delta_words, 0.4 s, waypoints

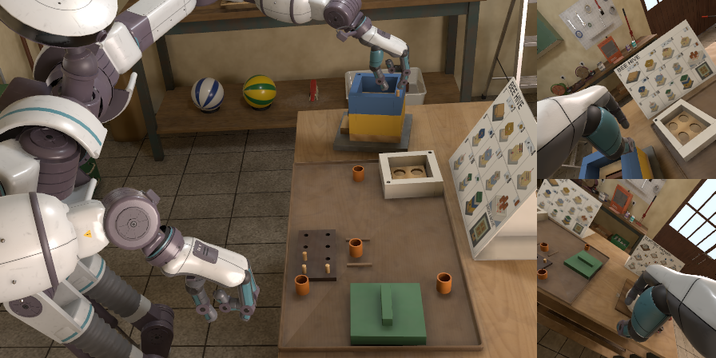R -148 773 732, -1 100 0, 100 1 -9, 21, tips 21 29 153, 23 86 155, 9 55 93. L 265 817 1589, 8 100 -4, -98 9 17, 10, tips 21 -36 153, 23 -79 155, 9 -53 87. Base. Camera 1054, -6 57 82, 99 10 0

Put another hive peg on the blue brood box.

R right 0 close 1t500500500i500500500m500500500 L left 76 down 24 near 122 tipaway 1 cw 7 tipleft 1 close 1t500500500i499500500m500499505 B500500500
